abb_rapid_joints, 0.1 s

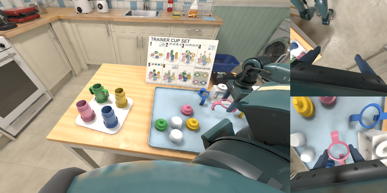R joints 96 119 -105 109 -96 82 -60, 210 -576 98, 0 1 -100, 77 -64 0, 63. L joints 21 109 14 123 -54 108 -142, 262 361 372, 0 0 -100, 0 100 0, 110. Torso joints 346. Base. Head -32 45. Camera 98 -43 526, 60 -37 -71, -53 -85 0
T_ROB_R: MoveAbsJ [96.0,118.6,-105.1,108.7,-95.5,81.6,-59.6], vmax, fine, tool0;
T_ROB_R: g_MoveTo 63.0;
T_ROB_L: MoveAbsJ [21.5,109.0,13.9,123.2,-53.7,108.0,-142.2], vmax, fine, tool0;
T_ROB_L: g_MoveTo 110.0;
Set_torso [345.8];
Set_base [0.0,0.0,0.0];
Set_head [-31.8,45.1];

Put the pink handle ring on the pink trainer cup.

T_ROB_R: MoveAbsJ [98.2,115.2,-101.0,115.3,-93.9,88.6,-49.5], vmax, fine, tool0;
T_ROB_R: g_MoveTo 53.0;
T_ROB_L: MoveAbsJ [21.4,109.0,13.9,123.2,-53.7,108.0,-142.2], vmax, fine, tool0;
Set_base [0.1,0.3,0.0];
